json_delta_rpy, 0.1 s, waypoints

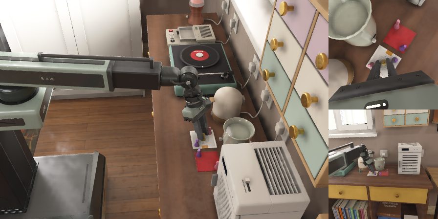R 769 -168 31, 23 -24 -94, -71 -71 1, 22. Camera 559 -1020 996, 5 72 -69, 100 -7 -1

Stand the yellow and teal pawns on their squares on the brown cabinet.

{"arm": {"position": {"x": 0.0, "y": 0.0, "z": 7.9}, "rotation": {"roll": -3.2, "pitch": -3.3, "yaw": 0.1}}}
